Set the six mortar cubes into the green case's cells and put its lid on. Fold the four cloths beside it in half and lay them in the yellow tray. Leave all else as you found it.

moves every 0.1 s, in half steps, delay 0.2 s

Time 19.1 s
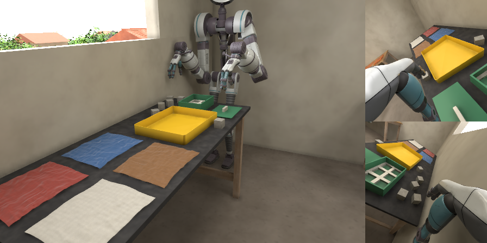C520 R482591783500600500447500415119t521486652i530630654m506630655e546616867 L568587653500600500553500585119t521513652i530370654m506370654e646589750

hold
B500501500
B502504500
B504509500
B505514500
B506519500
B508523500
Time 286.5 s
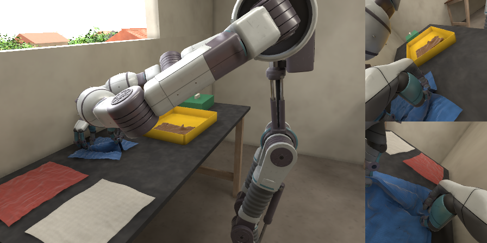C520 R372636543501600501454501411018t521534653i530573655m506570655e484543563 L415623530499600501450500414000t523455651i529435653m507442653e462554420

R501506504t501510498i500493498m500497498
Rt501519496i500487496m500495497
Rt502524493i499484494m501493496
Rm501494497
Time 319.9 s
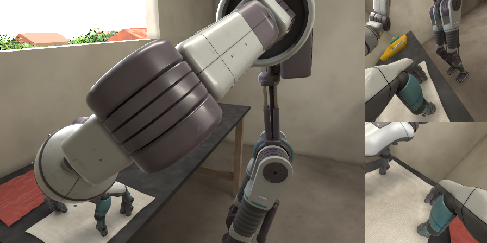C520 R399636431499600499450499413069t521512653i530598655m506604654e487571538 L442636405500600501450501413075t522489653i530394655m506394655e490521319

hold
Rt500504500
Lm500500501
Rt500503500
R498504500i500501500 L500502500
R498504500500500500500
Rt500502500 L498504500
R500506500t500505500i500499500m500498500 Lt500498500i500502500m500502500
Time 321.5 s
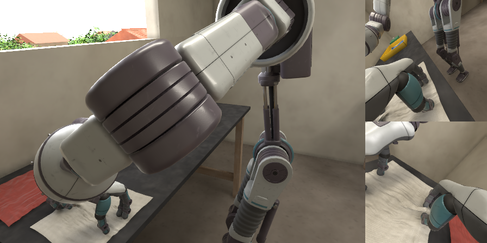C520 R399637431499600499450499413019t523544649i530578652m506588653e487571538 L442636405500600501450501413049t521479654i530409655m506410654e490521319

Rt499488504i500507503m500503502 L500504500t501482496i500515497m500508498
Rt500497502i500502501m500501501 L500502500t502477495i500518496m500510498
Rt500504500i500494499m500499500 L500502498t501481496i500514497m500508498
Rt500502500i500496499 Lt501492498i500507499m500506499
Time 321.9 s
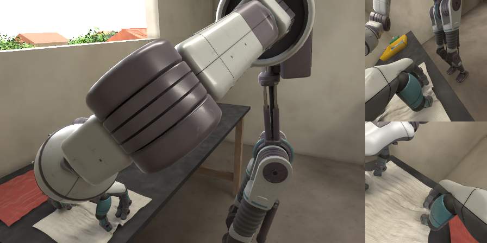C520 R399637431499600499450498413024t522539652i530582654m506585654e487571538 L442636406500600501450501413028t522466651i530419653m506416653e490521319

Rt499500500i500499500 L500502500t499517504i500486503m500493502
R500500500t500499501i500501501 Lt498522505
Lt499516504
R498502500t500499500 Li500493502
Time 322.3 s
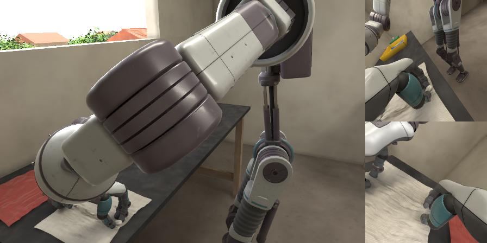C520 R399637431499600499450499413021t522540652i530577653m506585654e487571538 L442636405500600501450501413023t522462651i530421653m506418653e490521319

Rt499500500i500499500m500499501 L498502498t499505501i500496501
Rt499500500 Lt499505500
hold
R498496502 L498500500
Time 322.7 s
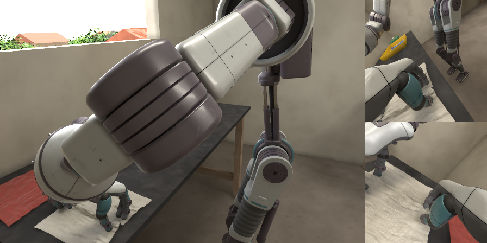C520 R399637431500600499450499413021t522540652i530578654m506584654e487571538 L442636405500600501450501413038t521471653i530413655m506413654e490521319

R496496501500500502500t500499500 L498498502500500502500
R496500501i500501500 L498500502497500504500t500500501
R500506500t500492501i500507501 Lt500498500i500501500
R500500500t500490501i500510501m500504500 L500500500500500500500
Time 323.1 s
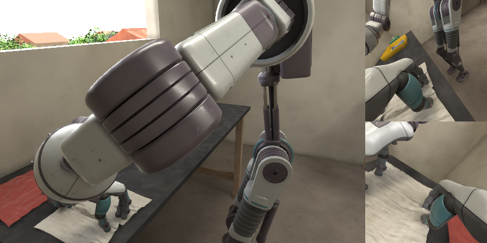C520 R398636431499600499450498413021t522539653i530577654m506584654e486571538 L441635406499600500450500413042t521474653i530411655m506413654e490520319

Rt500490500 Li500502500
Ri500504500 Lt500499500
Rt500498500
hold
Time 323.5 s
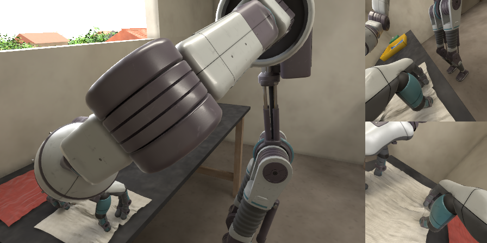C520 R398636431499600499450498413037t522530653i530587655m506587654e487571538 L441635405499600500450499413039t521472653i530412655m506413654e490520319

R500498500t500501500i500498500m500499500 L500498500t500499500i500502500
R498492502t500505500i500495500m500496500 L498494502t500496500i500505500m500504500
Rt500505500i500494500m500495500 Lt500495500i500506500m500505500
R498496500i500494500m500495500 Lt500495500i500506500m500505500
Rt500504500i500494500m500495500 Lt500495500i500506500m500505500
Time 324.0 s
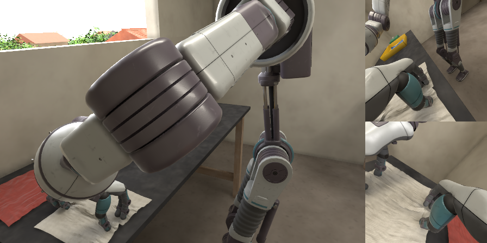C520 R398635431499600499450498413036t522530653i530585655m506586654e486571539 L441635406499600500450499413036t521471653i530414655m506414654e490520318

R500500500t500504500i500494500m500495500 Lt500496500i500506500m500505500
Ri500494500m500495500 Lt500496500i500506500m500505500
Rt500504500i500494500m500495500 Lt500496500i500507500m500505500
Rt500504500i500494500m500495500 L500500500t500495500i500507500m500505500
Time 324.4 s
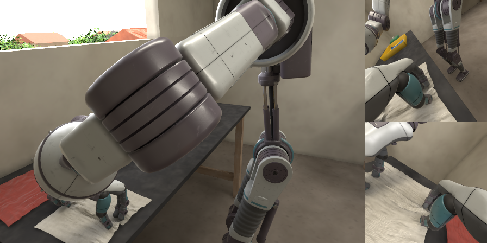C520 R398635431499600499450498413023t522535653i530577655m506580655e486571539 L441635406499600500450499413023t521464653i530422655m506420654e490520319

Rt500504500i500494500m499495500 Lt500495500i500507500m500505500
Rt499504500i500493500m499495500 Lt500495500i500507499m500505500
Rt499504500i500493500m500495500 Lt500495500i500507499m500505500
R500502500t500505500i500493499m500495500 Lt500495500i500506499m500505500
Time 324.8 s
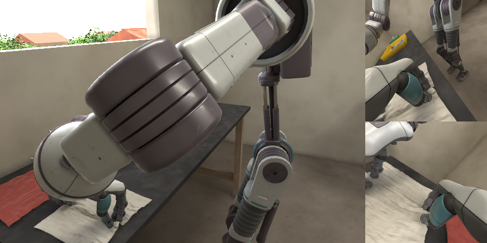C520 R398635431499600499450498413012t522540653i530570655m506573655e486571539 L441635406499600500450499413010t522459653i530430655m506427655e490520319

R500504500t500505500i500494499m500494500 L500502500t500495500i500505500m500505500
R500506500t500505500m500494500 Lt500494500m500505500
R500506500t500505500m500494500 L500504500t500493500m500505500
R500504500t500506500m500495500 Lt500496499i500502500m500505500
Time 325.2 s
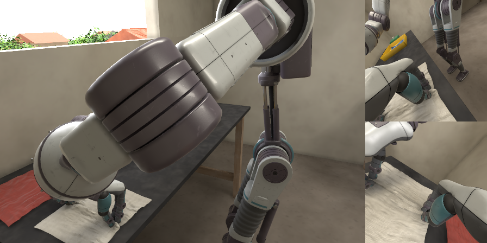C520 R398635431499600499450498413001t521544653i530563655m506568655e486571539 L441634406499600500450499413000t522455654i530436655m506432655e490520319

Rt500504499i500498499m500499499 Lt500489497i499508498m500503499
Rt501512496i500492497m501496498 Lt501481493i499514495m501505497
Rt502521493i499486495m501494497 Lt502472489i499519492m501507496
Rt503527489i499484493m501492496 Lt503472489
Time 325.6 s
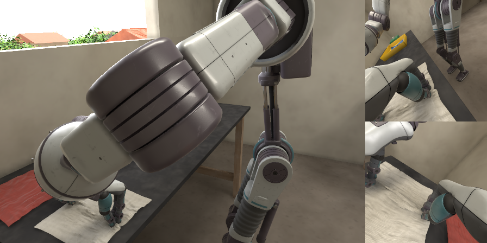C520 R398635431499600499450498413000t521547654i530562655m506561655e486571538 L441635406499600500450499413000t522453654i530436655m506438655e490520319

Lt503477491
Rt504523491 Li493511495
R498502500500500502500i494489495
Ri493491496 Lt503482492
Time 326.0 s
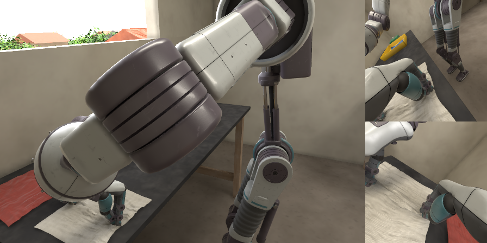C520 R398635431499600499450498413000t520551653i533558653m506559654e486571538 L441635406499600500450499413000t521444652i536443653m506440653e490520319

Ri494489495 Li494514494
R500500500i498486494
hold
Li500517493
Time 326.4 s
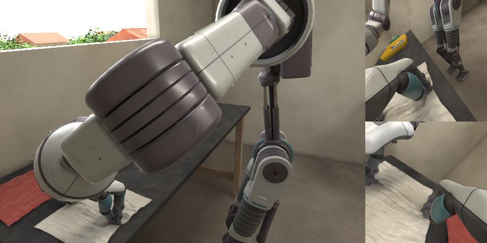C520 R398636431498600499450498413000t518552652i530559654m506560654e487571538 L441635406499600500450499413000t520443651i534440654m506439654e490520319

Ri494490495
hold
hold
R500496500i498486494 L500496500
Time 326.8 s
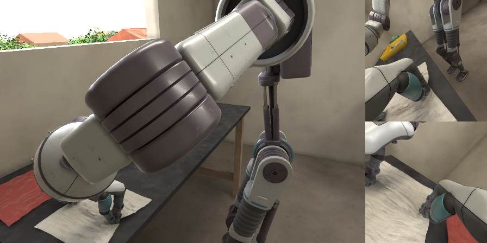C520 R397636431498600499450498413000t520553652i534556653m506560654e487571539 L441635406499600500450499413000t516445651i526438654m505438655e490520319

R500490500t506517494i499488495m500493497 L500490500t507484494i502515494m501506497
R500486500t505506498i500498499m500500499 L500486500t506495498i502505498m501500498
R502486500t504500501i500508502m500503500 L502486500t505502501i501497501m500498500
R510492500502500498500t504495501i500509501m500507500 L505492505502500500500t504508502i501493501m500494500
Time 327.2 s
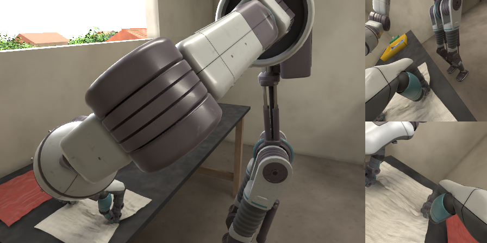C520 R398635431498600499450498413000t518553652i531559654m506561654e486571539 L441634406499600500450499413000t517445651i528438654m506438654e490520318

R516498499503498496500t504491501i500510501m500510501 L508500510502500498500t504511502i500492501m500491501
R515502497t503488501i500512501m500510501 L507504507t504514502i500488500m500490501
Rt501499500i500501500m500499500 Lt503501501i500496500m500501500
Rt500499500i500502500m500500499 Lt501500500i500496499m500501500
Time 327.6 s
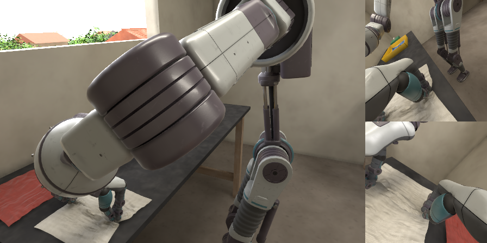C520 R400633431499600500450499413000t520549653i530566655m506568654e486570540 L442632407499600501451500413000t518450652i530437655m506432654e491519318

Rt500498500i500503499m500503499 Lt500502500i500496499m500498500
R500500500t500493500i500508499m500509500 Lt500508500i500491500m500492500
Rt500490500i500511500m500510501 Lt500510500i500489500m500489500
Rt500489500i500511500m500511500 Lt500511500i500489500m500489500
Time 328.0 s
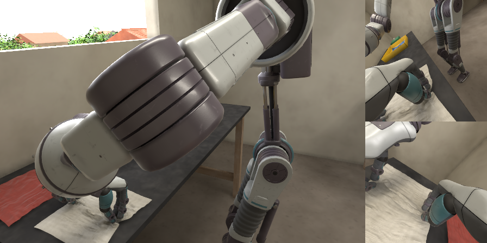C520 R400633431499600500451499413007t521544653i530571655m506571654e486571540 L442632407500600501451501413004t521455653i529430655m506430655e491519318

Rt500488500i500511500m500511500 Lt500511500i500489500m500489500
Rt500488500i500511500m500511500 Lt500512500i500489500m500489500
Rt500490500i500510500m500510500 Lt500511500i500489500m500489500
Rm500506500 Lm500493500
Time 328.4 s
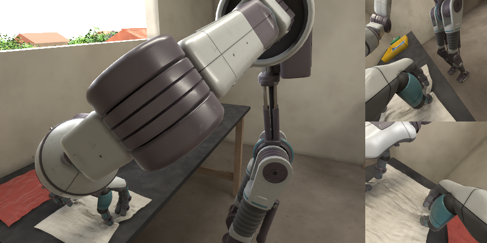C520 R400633431499600500451499413032t521532653i530584654m506585654e486571540 L442632407500600501451501413031t521467653i530416655m506416655e491519318

hold
hold
hold
hold
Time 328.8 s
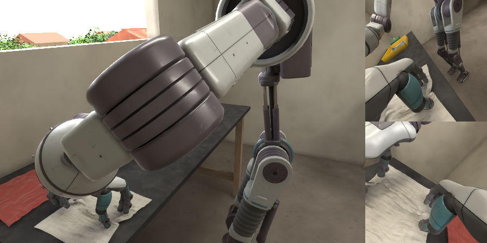C520 R400633431499600500451499413052t521522653i530594655m506594654e486571540 L442632407500600501451501413052t521478653i530406655m505406655e491519318

hold
R500506500 L500504500
R500510500 L500510500
R500512500 L500512500
R500508500 L500510500
R500506500
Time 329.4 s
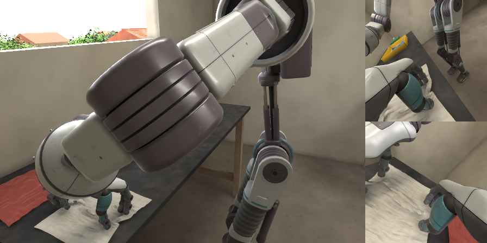C520 R400634431499600500451499413052t521522653i530594655m506594654e487571539 L442634407500600501450501413052t521478653i530406655m505406655e490520318

R500502500
hold
hold
hold
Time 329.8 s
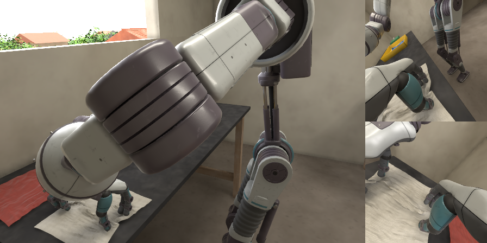C520 R400635431499600500451499413052t521522653i530594655m506594654e487571539 L442635407500600501451501413052t521478653i530406655m505406655e490521319

hold
R500502500 L502502500
R502504498
hold
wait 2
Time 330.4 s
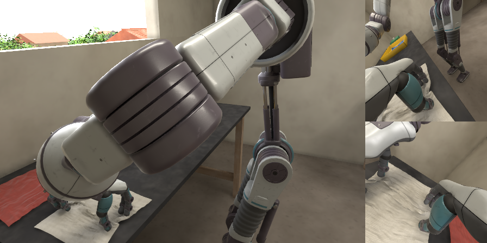C520 R400636431499600500451499413052t521522653i530594655m506594654e487571539 L442635407500600501451501413052t521478653i530406655m505406655e490521319

hold
R500504500 L502502498
R500506500 L502504498
R500506500 L500504500
R500506500 L500504500
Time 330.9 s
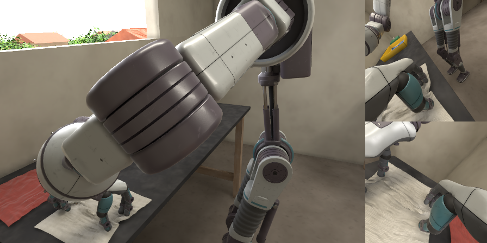C520 R400636431499600500451499413052t521522653i530594655m506594654e487572539 L443635407500600501451501413052t521478653i530406655m505406655e490521319

L500504500
R500508502t501500500 L500504500
hold
R500506500 L500506500
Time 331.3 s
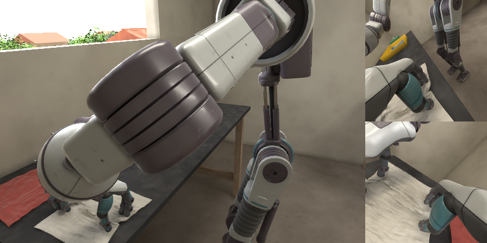C520 R400636431499600500451499413052t521522653i530594655m506594654e487572539 L443636407500600501451500413052t521478653i530406655m505406655e490521319

L500504500
Lt501500500
Li501500500
hold
R500504502 L498502500
Rt502500500
Rm501501500
Rm501501501
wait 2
Li499500500
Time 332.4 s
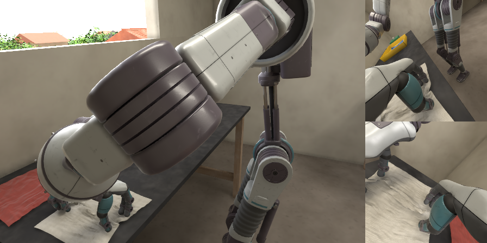C520 R400636431499600500451499413052t522522653i530594655m506594655e487572539 L442636407499600501451500413052t522478653i530406655m506406655e490521319

R502506500 L500504498
Lt500499500
Rm500501500
Rt500499501 L500504500
R500508500m499501500
Rt500502500i500497500m499497500 Lt500497500i500503500m500503500
R500508500t500505500i500495500m500495500 Lt500495500i500505500m500505500
R500506500 Lm500505500
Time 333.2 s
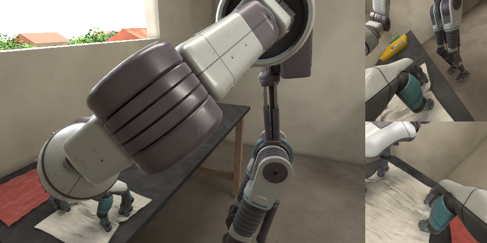C520 R400636431499600500451499413052t521522654i530594655m506594654e487572539 L443636407499600501450500413052t521478653i530406655m506406655e490521319

Ri500495500m500499500 Lt500495500i500505500m500505500
Rt501501500i500495500m500501500 Lt500495500i500505500m500505500
Ri500495500 Li500506500m500505500
Ri500495500 Lt500495500i500506500m500505500
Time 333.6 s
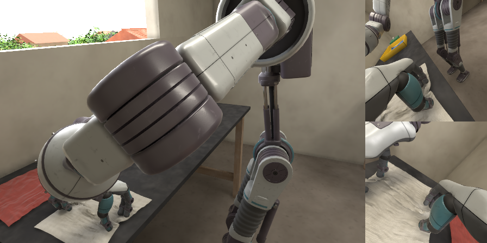C520 R400636431499600500451500413047t521523654i530589655m506591655e487572539 L443636407500600501450500413045t521476653i530409655m506411655e490521319

Ri500495500 Lt500495500i500507500m500505500
Ri500495500 Lt500494500i500502500m500505500
Ri500495500 L498506498t500494500i500502499m500505500
Ri500495500 Lt500494500m500505500
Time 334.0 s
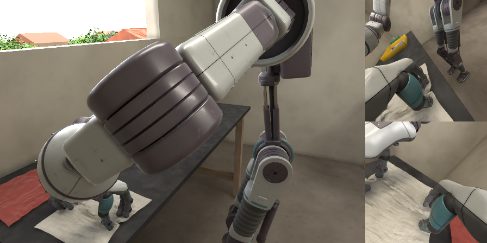C520 R400636431499600500451500413044t521523654i530582655m506592654e487572538 L443636407500600501451501413037t521472654i530411655m506418655e490521319

R500508500i500495500 Lt500494500m500505500
Ri500495500 Lt500494500m500506500
Ri500494500 L502504500t500493499m500506500
R500506502498500500500i500493499 Lt500492499m500506500
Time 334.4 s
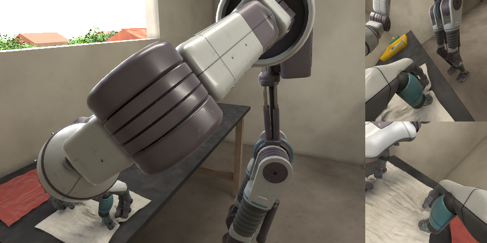C520 R400636431499600500451500413042t521522654i530578655m506592654e487572538 L442636407499600501451500413028t522467654i530413655m506424655e490521319

Rt501511499i500493498m500497500 Lt500491499m500506500
R502508502t501521496i499489495m500493498 Lm500506500
Rt502528494i499487495m500491498 Lt500493499m500506499
R500506500t502525494i500489496m500492498 Lt500493499m500506499
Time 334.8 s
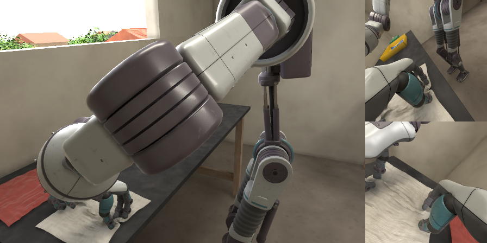C520 R400636431499600499451499413039t521523654i530571654m506592655e487572539 L442636407499600500451500413020t521463654i530413655m506431655e490521319

R498502500i500492498m500494499 Lm500505500
Rt501511497i500493498m500494499 Lt500493499
R500504500t501512497i499492498m500495500 Lt500493499
R500506502t501513496i499491497m500496500 Lt500493499
